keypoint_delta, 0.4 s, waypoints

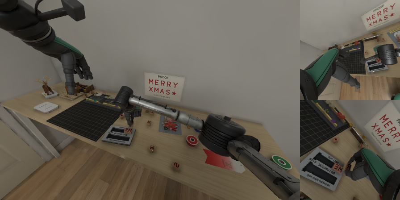R -97 394 392, -2 99 -12, 14 13 98, 11, tips 15 29 124, 16 65 125, 7 45 63, -10 43 56, -22 42 51. L -223 131 307, 0 100 0, 9 0 -100, 96, tips 15 12 123, 21 -106 124, 4 -106 125, -13 -107 122, -28 -104 102. Base. Head -5 26. Camera 474, 1 54 84, 100 -1 0

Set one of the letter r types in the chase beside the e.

R440518497498501512497498490t502511497i501491498m500500500r500500500l500500500 L500500500 B500500500
